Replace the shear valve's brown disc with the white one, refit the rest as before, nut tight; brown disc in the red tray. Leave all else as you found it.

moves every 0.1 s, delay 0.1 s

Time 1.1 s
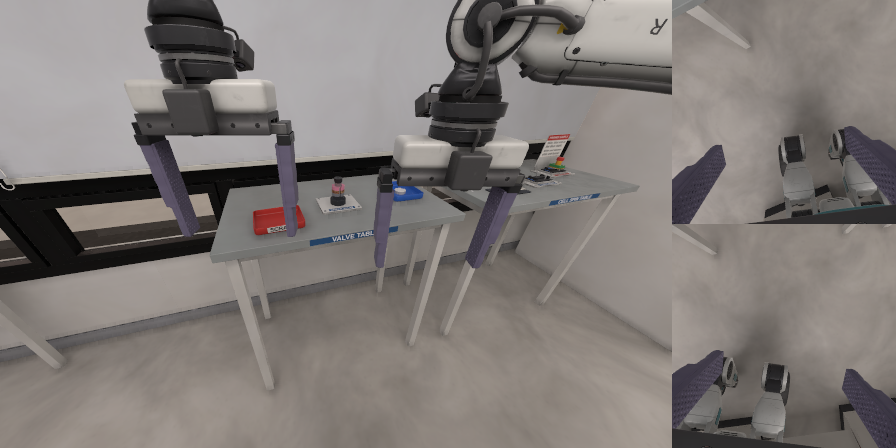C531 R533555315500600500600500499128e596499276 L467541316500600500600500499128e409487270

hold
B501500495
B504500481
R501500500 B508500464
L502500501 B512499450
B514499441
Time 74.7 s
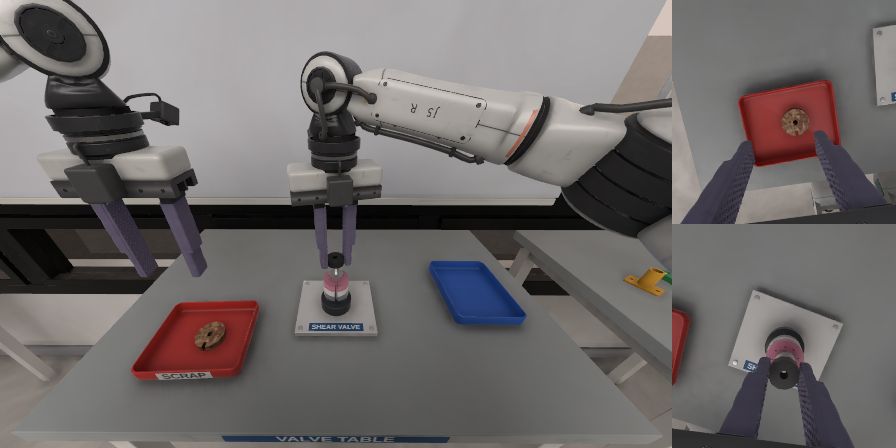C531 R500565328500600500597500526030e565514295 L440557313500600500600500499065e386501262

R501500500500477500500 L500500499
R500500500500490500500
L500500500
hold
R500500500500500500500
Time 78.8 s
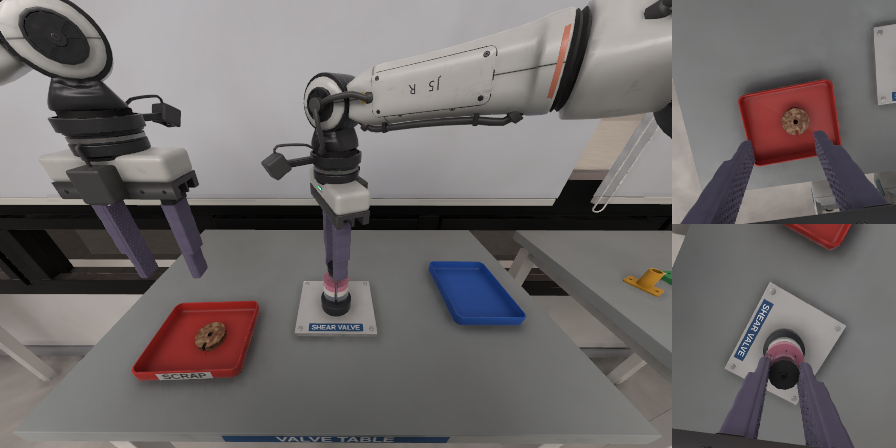C531 R500570328500600500475500597030e561495285 L440558313500600500600500499065e386501263

R500502500500549499500
R500502500500531499500
hold
hold
hold
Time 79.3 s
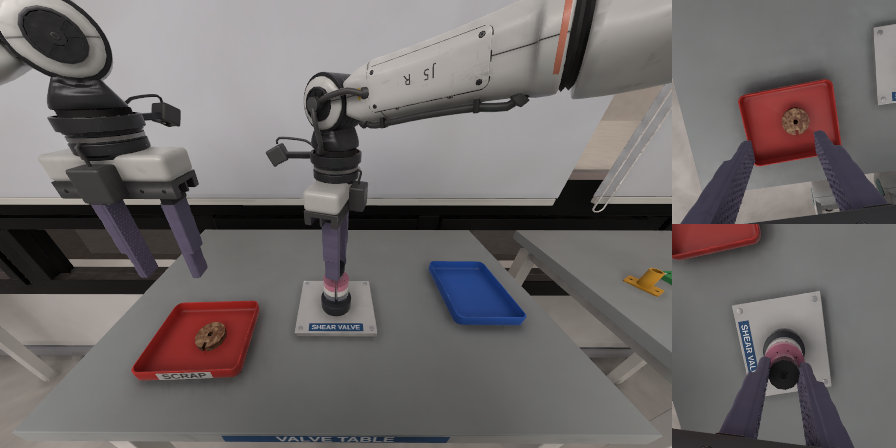C531 R500570328500600500531500595030e557490281 L440557313500600500600500499065e386501263

R500502500500500500511
hold
hold
hold
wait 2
R500500500500487500500
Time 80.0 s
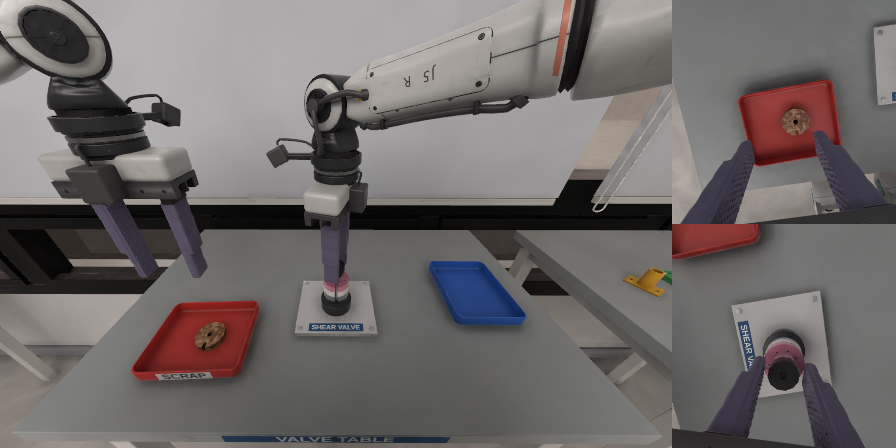C531 R500570328500600500531500595041e557490281 L440557313500600500600500499065e386501262

R500500500500466500500
R500500500500452500500
R500499500500447500500
R500499500500446500500
R500500500500447500500
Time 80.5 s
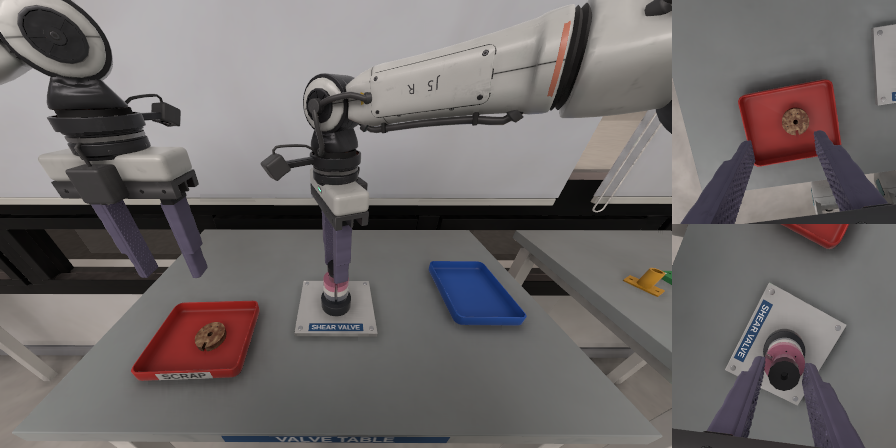C531 R500570328500600500457500590041e560494284 L440557313500600500600500499065e386501262

R500501500500447500500
R500500500500447500500
R500500500500447500500
R499500500500447500500
R500500500500447500500e502508505
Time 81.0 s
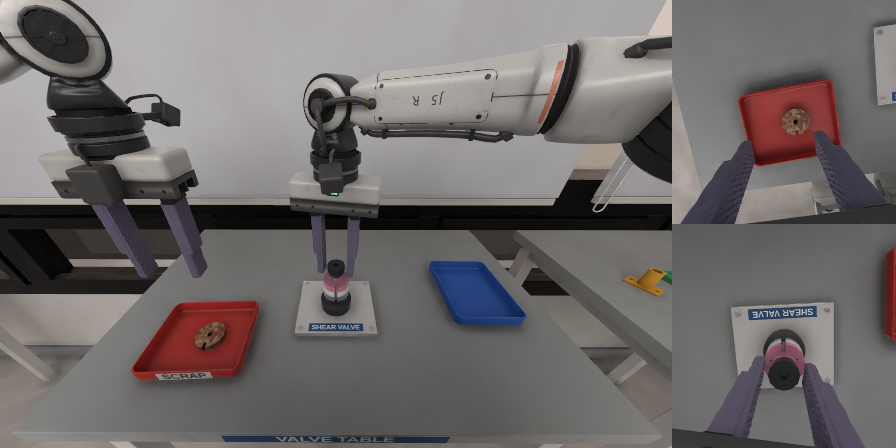C531 R500570328500600500401500510041e564501288 L440557313500600500600500499065e386501262

R500500500500447500500
R500500500499446500500
R500500501499446500500
R500501500500447500500
R500500499500447500500
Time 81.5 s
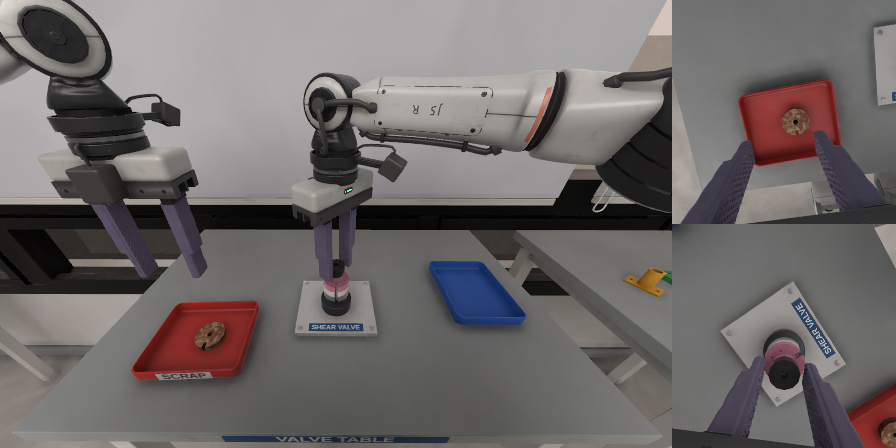C531 R500570328500600500440500420041e565506291 L440557313500600500600500499065e386501262

R500500500500447500500e501506503
R500500500500447500500
R500500500500446500500
R500500500500446500500
R500500500500447500500
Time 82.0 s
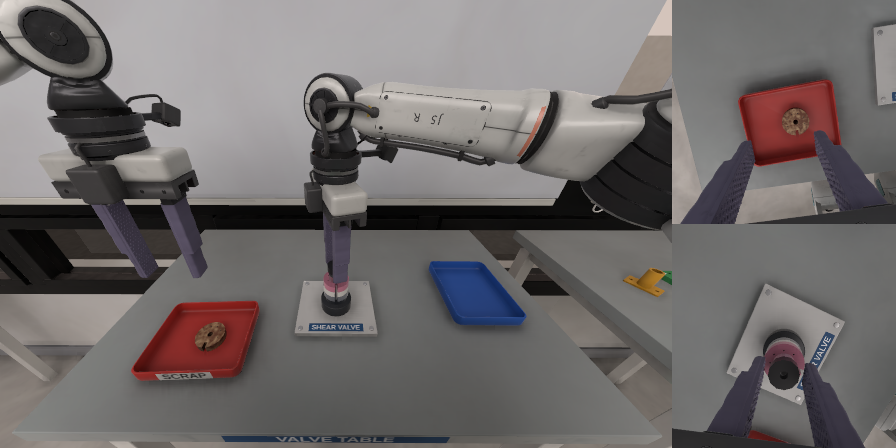C531 R500570328500600501538501407041e566511294 L440558313500600500600500499065e386501262

R500500500499447499500
R500501500499447499500
R499500500500447500500e500504501
R500500500500447500500
R500500500500446500500
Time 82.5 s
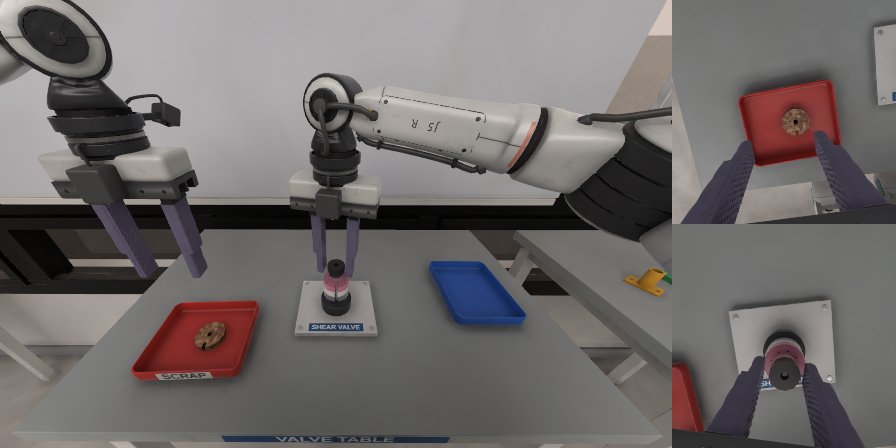C531 R500570328500600500599500484041e566515295 L440557313500600500600500499065e386501262

R500500500500446500500
R500500500500447500500
R500500500500459499500
R500500500500481500500
R500500500500496500500
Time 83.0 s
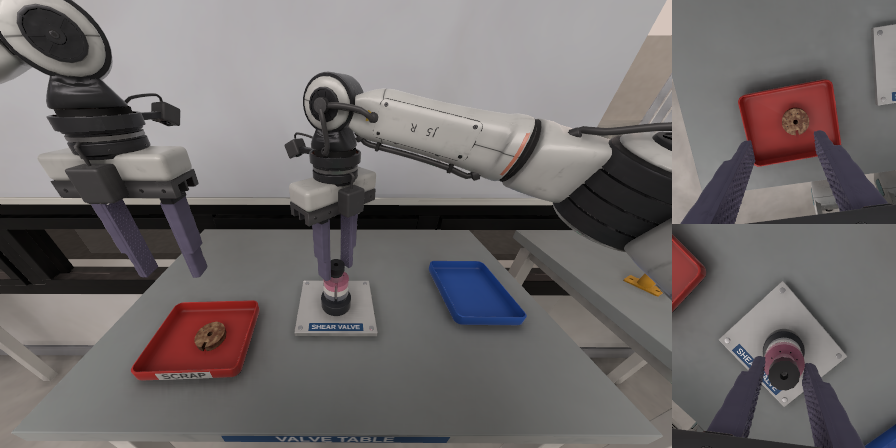C531 R500570328500600500575499566041e566519296 L440557313500600500600500499065e386501262

hold
R500500500500500500460
hold
hold
hold
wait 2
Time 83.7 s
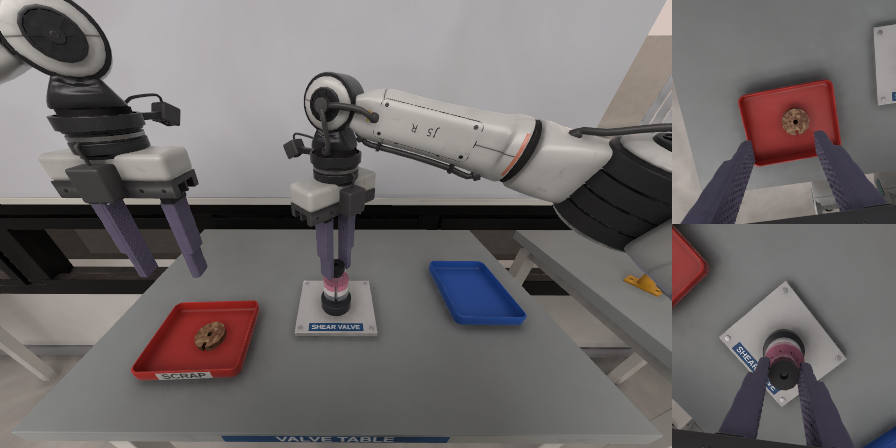C531 R500570328500600500574500567030e566519296 L440557313500600500600500499065e386501262

R500500500500513500500
R500500500500534500500
R500500500500548500500e500492498
R500500500500553500500
R500501500500554500500
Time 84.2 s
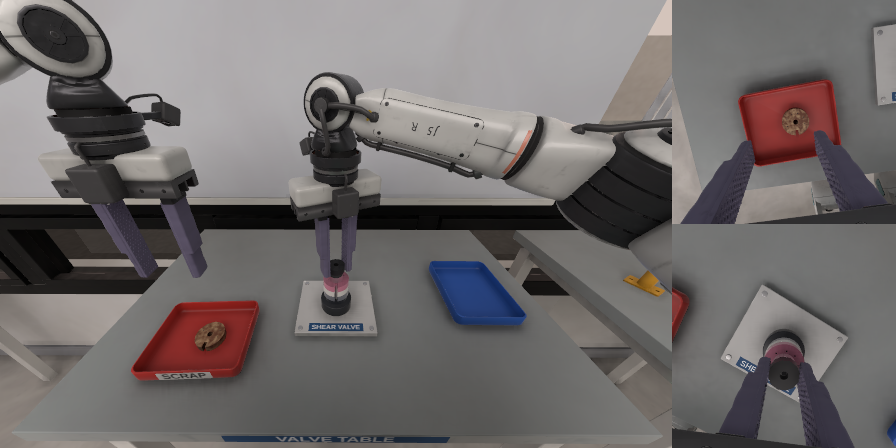C531 R500570328500600500596500528030e566517296 L440557313500600500600500499065e386501262

R500501500500553500500
R500501500500553500500
R500501500500554500500
R499501500500554500500e499490496
R499501500501553500500
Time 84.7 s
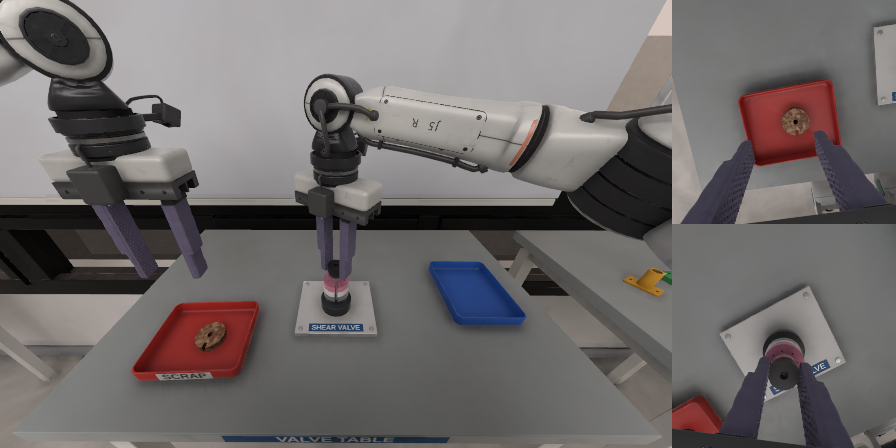C531 R500570328500600500574500432030e566514295 L440558313500600500600500499065e386501262

R499501500501553500500
R500501500500553500500
R500501500500553500500
R499501500501554500500
R499501500501554500500e498489495
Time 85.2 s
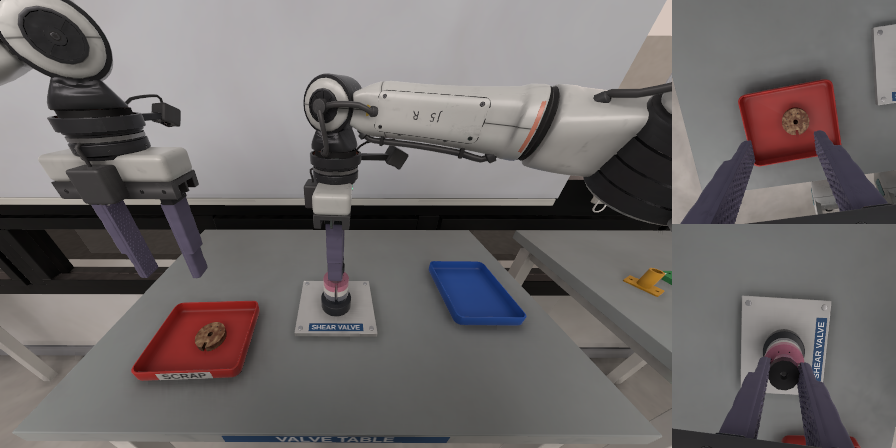C531 R500570328500600500480500402030e566509293 L440558313500600500600500499065e386501263

R499501500500553500500
R500501500501553500500
R500501500501553500500
R500501500500553500500
R500501500500554500500e495488493
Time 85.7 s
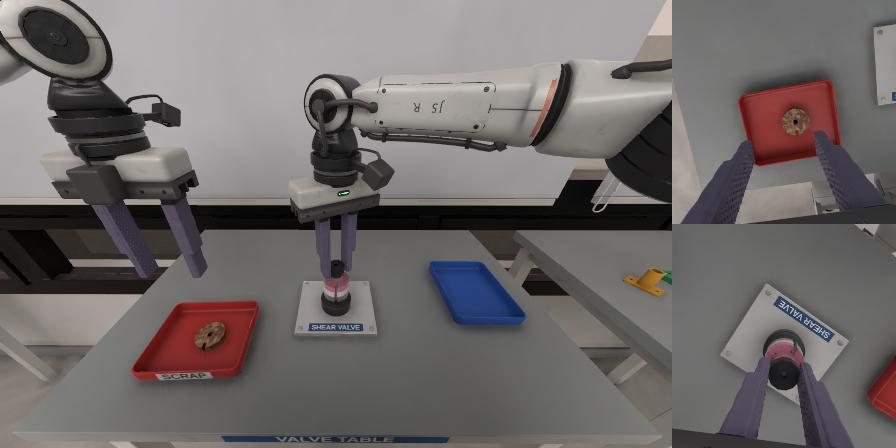C531 R500570328500600500406500466030e565504290 L440558313500600500600500499065e386501262

R500501500500554499500
R500501500500553499500
R500501500501553500500
R500501500501554500500
R500501500500554499500
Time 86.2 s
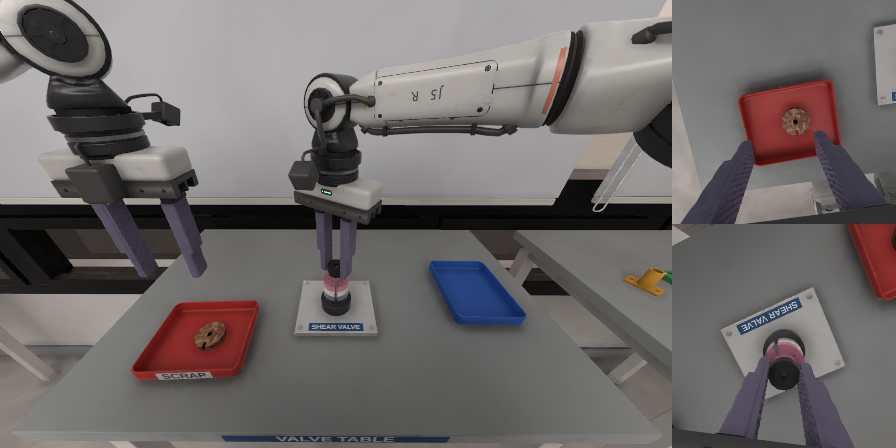C531 R500570328500600500423500563030e563498287 L440557313500600500600500499065e386501262

R500501500500553500500
R500501500500553500500
R500501500500553500500e489487490
R500501500500541500500
R500501500500519499500
